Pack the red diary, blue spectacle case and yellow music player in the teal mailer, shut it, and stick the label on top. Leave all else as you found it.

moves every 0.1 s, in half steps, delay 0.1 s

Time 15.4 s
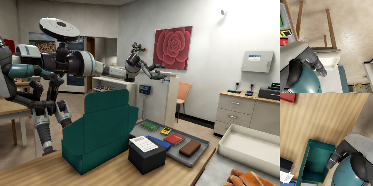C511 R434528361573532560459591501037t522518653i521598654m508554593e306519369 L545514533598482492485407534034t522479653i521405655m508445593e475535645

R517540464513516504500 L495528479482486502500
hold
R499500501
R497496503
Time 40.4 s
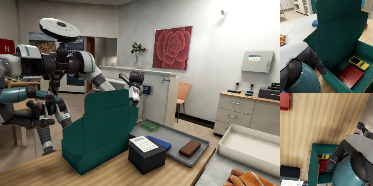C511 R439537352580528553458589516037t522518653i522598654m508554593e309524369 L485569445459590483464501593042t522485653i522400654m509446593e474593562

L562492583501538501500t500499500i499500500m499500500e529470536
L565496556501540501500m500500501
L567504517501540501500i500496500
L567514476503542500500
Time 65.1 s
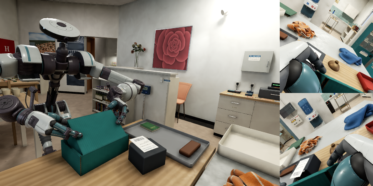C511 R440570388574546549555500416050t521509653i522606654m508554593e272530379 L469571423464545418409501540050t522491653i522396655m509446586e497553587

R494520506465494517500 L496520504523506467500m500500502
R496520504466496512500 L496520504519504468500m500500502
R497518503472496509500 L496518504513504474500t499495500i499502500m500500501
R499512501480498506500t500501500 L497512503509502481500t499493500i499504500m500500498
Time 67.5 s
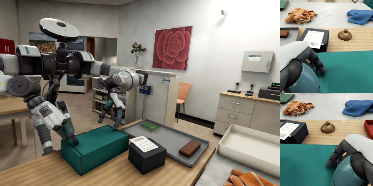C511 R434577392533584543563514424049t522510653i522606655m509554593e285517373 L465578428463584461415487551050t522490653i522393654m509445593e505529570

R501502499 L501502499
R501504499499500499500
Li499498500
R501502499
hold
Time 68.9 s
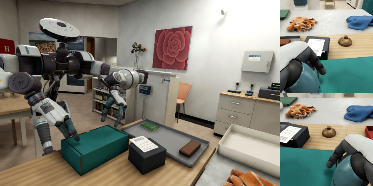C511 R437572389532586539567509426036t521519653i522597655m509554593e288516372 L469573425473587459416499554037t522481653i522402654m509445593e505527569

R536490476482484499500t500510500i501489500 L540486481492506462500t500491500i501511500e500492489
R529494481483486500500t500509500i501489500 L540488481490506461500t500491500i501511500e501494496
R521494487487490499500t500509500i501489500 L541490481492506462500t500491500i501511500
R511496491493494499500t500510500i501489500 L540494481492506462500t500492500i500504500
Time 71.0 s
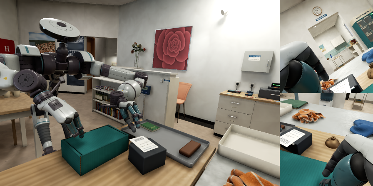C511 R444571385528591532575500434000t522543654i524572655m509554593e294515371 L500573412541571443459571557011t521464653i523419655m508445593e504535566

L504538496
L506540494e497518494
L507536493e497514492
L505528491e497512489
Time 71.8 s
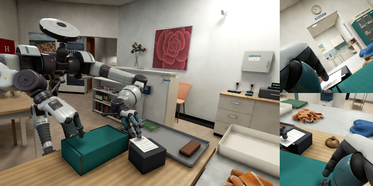C511 R444571385528591532575500433000t522543654i524572655m509554593e294515371 L503584408541571443459571557011t521464653i523419655m508445593e503540563

L507496490
L503494497t500499500i500502500
L501490501t500495500i501505500
L499490501
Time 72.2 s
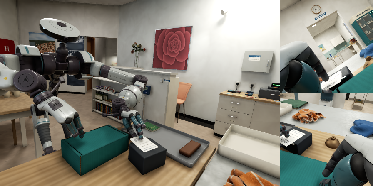C511 R444571385528591532575500434000t522543654i524572655m509554593e294515371 L504583406541571443459571558010t522463653i523420655m508445593e503540562

L499490501i501505500
L500492500t500497500i500505500
L500492500t500497500i500505500
Lt499497500i500505500e503490497
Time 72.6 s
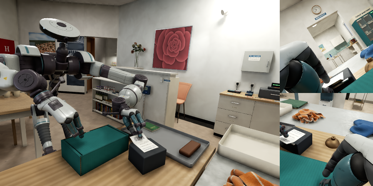C511 R444571385528591532575500434000t522543654i524572655m509554593e294515371 L504581407541571443459571557002t522458653i524427655m508445593e503539562

L499496501t500497500i501505500
L500496500t500496500i501505500
Lt500496500i501505500
Lt500496500
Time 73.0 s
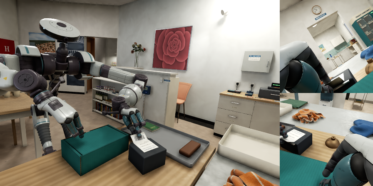C511 R444571385528591532575500434000t522543654i524572655m509554593e294516371 L504580407541571443459571557000t522454653i525433655m508445593e503538562

Lt500496500
Lt500496500
Lt500499499i500504499
L503492497t500495498i501509497m500500497
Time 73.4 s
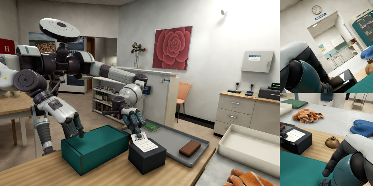C511 R444571385528591532575500434000t522543654i524572655m509554593e294516371 L504580407541571443459571557000t521452653i525433656m508445593e503538562

L505476491t501491496i502513495m500501496
L508456488t501488496i502512496
L511446486500502500500m500500496e506466494
L512438484500504500500m500500496e507458496
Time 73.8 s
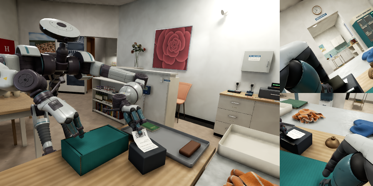C511 R444571385528591532575500434000t522543654i524572655m509554593e294516371 L505575405541571443459571557000t522452653i525436655m508446589e504536561

L515428481500508503500m500500496e507452498
L508428483500514503500m501500496e507452504
L500426483500522503500m501500496e507448515
L481444491502528504500m500500496e505456518
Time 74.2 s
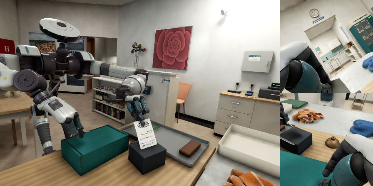C511 R444571385528591532575500434000t522543654i524572655m509554593e294516371 L507559401535571439464570561000t521451653i525436655m509446583e505524561

L465460497500534506500e504466528
L451484503500540506500m500499497e502480530
L444496504500542506500e502488530
L442500506500540506500e501492520
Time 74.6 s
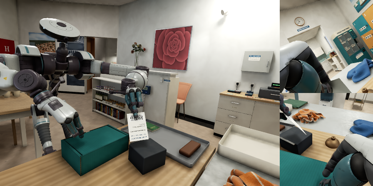C511 R444571385528591532575500434000t522543654i524572655m509554593e294515371 L497554400516572433478569569000t521451653i525436655m509445580e506519566

L439502506500540508500e500488514
L439504506500542508500
L439504506502542507500
L439504506500542506500
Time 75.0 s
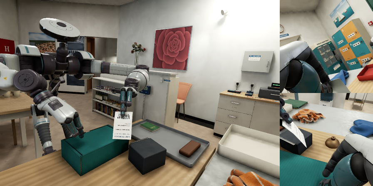C511 R444571385528591532575500433000t522543654i524572655m509554593e294515371 L484554401494573432495568573000t521451653i525436655m509445579e506516568

L441504504500540506500
L441506504502540507500
L439502503502542507500
L438502502502540507500
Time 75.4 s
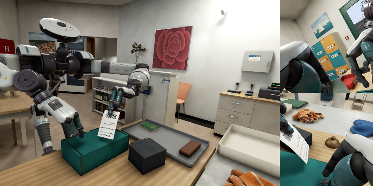C511 R444571385528591532575500434000t522543654i524572655m509554593e294515371 L473554402475572435510568572000t521451653i525436655m509445579e506514566

L441504502502538507500
L449504501502534504500
L463502501502526504500
L479502502500516503500
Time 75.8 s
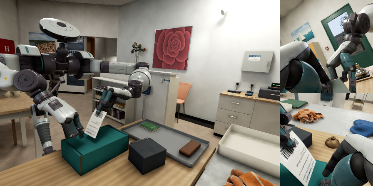C511 R444571385528591532575500433000t522543654i524572655m509554593e294515371 L460554403456571445526569568000t521451653i525436655m509445579e506512558

L490502502
hold
hold
L500516497
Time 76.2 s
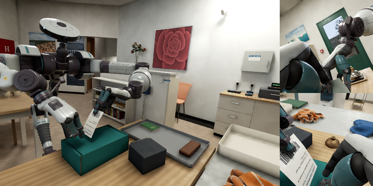C511 R444571385528591532575500434000t522543654i524572655m509554593e294515371 L459554403454571446528569567000t521451653i525436655m509445579e506512557

L500532497
L499542499
L503542503
L507536507
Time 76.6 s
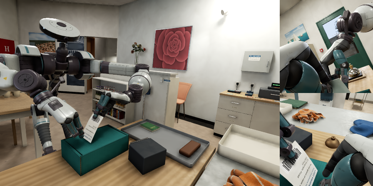C511 R444571384528591532575500433000t522543654i524572655m509554593e294515371 L459561403454571446528569567000t521451653i525436655m509445579e506517556

R502500504 L512534514
R510504515 L515528517
R523510528 L516530518
R532514539e537502493 L515528517
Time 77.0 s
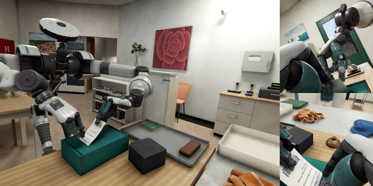C511 R445571386528591532575500434000t521543654i524572655m509554593e295515371 L461567406454571446528569567000t521451653i525436655m509445579e505521558

R535516541 L512528514
R532518539 L509528511
R525522532 L509526508
R518526522 L507526507
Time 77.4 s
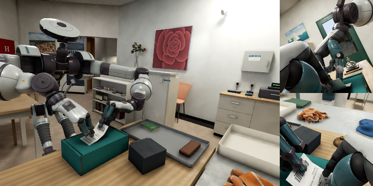C511 R452575394528591532575500434000t522543654i524572655m509554593e303517369 L463573408454571446528569567000t521451653i525436655m509445579e505524561

R510526512 L506524506
R504516504 Lt503489496m500499499
R499506499 L499504499t502492497i501508497
R496502496 L497496497t501497499i501503499m500501500
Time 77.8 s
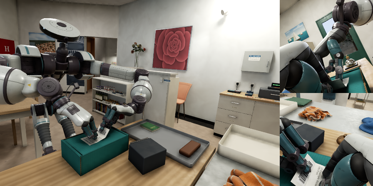C511 R454579397528591532575500434000t522543654i524572655m509554593e306519369 L464576409454571446528569567000t521451652i525436655m509444579e505527562

R497502494 L496498496t500501500i500499500m500501501
R497502494t499500499 L497496497
Lt500501500i500499500
R496502496t498499499 Lt500501500
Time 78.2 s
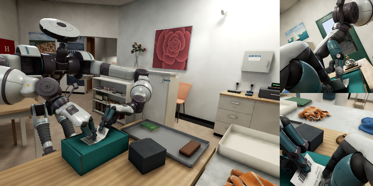C511 R453579396528591532575500434000t522544653i524572655m509554593e305519369 L463576409454571446528569567000t521453653i525435655m509445579e505527561

R496502496t499499500 L501500501t500503500i499497500
R496502496i499501500 Lt500508500i498492500m500501504
R497502494 L503500503t501512500i499490500m500500507
R497502494 Lt501512501i499492500m500500507
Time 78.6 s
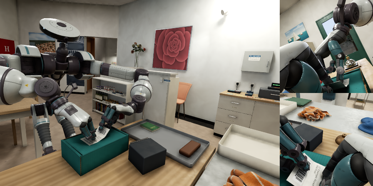C511 R452579395528591532575500434000t521543653i524572655m509554593e305519369 L464576409454571446528569567000t520457652i524430655m509446582e505527561

R496502496t500500501 L503500503t502509501m500500504
R497502497i500501500 L503500503m500500503
R496502496 L504500504m500500503
R497502494t498500500 Lt500501500
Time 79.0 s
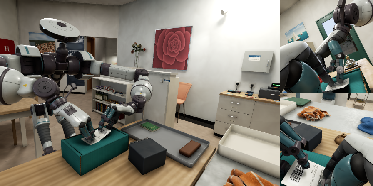C511 R452579394528591532575500434000t523544654i524573655m509554593e304519369 L464576410454571446528569567012t522468653i524424655m509446588e505527562

R497502494 L503500503t500499500m499500503
Lt500498500m499500503
R499502499t498499500 Lt499497500
Rt498499500 Lt499497500m500500502
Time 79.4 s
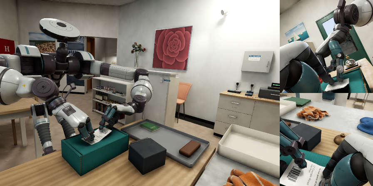C511 R451579394528591532575500433000t522544653i524573655m509554593e303519369 L465576410454571446528569567011t522466653i524424655m508446592e505527562

Lt499497500
Rt498498500
Lt499498500
hold
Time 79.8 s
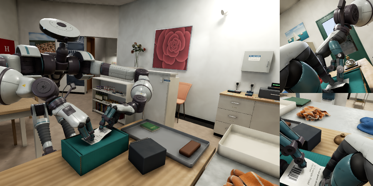C511 R451579394528591532575500433000t522544653i524573655m509554593e303519370 L465576410454571446528569567008t522463653i524424655m508446593e505527562

hold
R500504500t498498500 L507500504
L514498508
R500506500t497498500 L520498514
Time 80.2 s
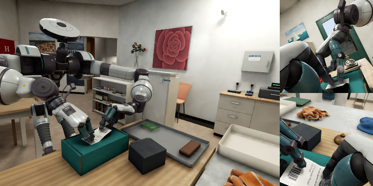C511 R451579394528591532575500433000t522544653i524573655m509554593e303519370 L466576411454571446528569567007t521462653i524424655m508446593e505526563

Re503494500 L520498516
L522500521t500499500
L526498525t500498500
R497504497t497498501 L526500528t500498500
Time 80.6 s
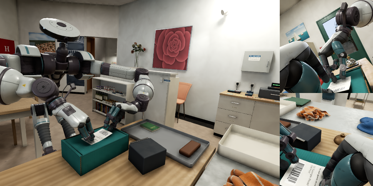C511 R451579394528591532575500433000t522543653i524573655m509554593e303518369 L470575415454571446528569567006t521462653i524424655m508446593e505525567

R494504494i500499500 L523502525
R494506492 L517510519
R494506492 L512514514
R496506493 L507512507
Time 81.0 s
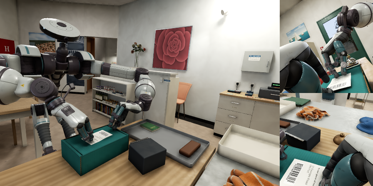C511 R450579393528591532575500433000t523543654i524572655m509554593e302518370 L474576420454571446528569567005t521460653i524424655m508446593e505526571

Ri500501500
hold
Rt495498500
hold
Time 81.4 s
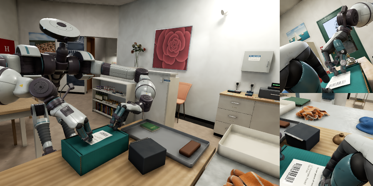C511 R450579392528591532575500433000t523543654i524573655m509554593e302518370 L474577420454571446528569567005t521460653i524424655m508446593e505526571

R504506504
R513506515 L500504497
R523508528 L500508497
R528508535 L501510499
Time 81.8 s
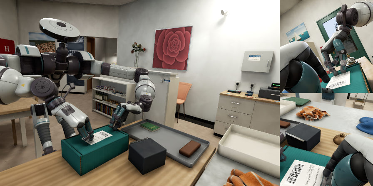C511 R452578395528591532575500433000t517543653i524573655m509554593e304519369 L474577420454571446528569567004t521460653i524424655m508446593e505526571

R529508536 L503510500
R531508537t502497500
R532508536 L500508500
R529508536t503498500 Lt499504501
